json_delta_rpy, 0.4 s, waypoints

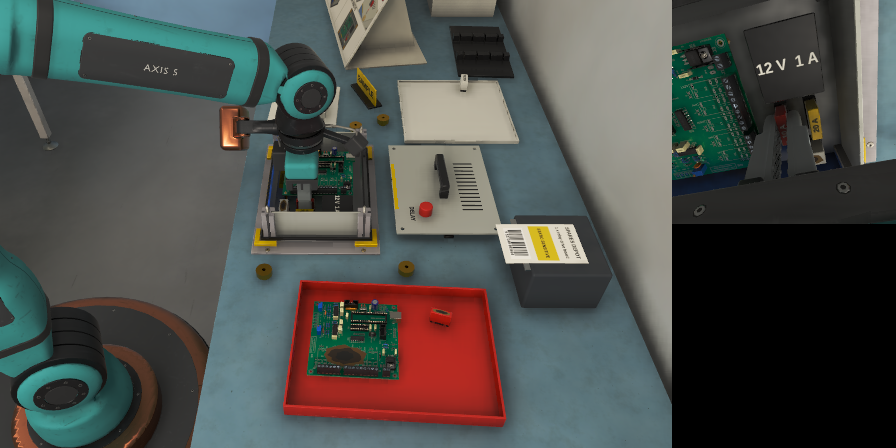R 452 223 28, 0 0 -100, 11 -99 0, 7. Camera 582 -466 671, -8 70 -70, 99 11 0

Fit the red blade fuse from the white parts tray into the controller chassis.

{"arm": {"position": {"x": 0.5, "y": 1.1, "z": 1.9}, "rotation": {"roll": 0.1, "pitch": 0.1, "yaw": 0.0}, "grip": 0.20}}
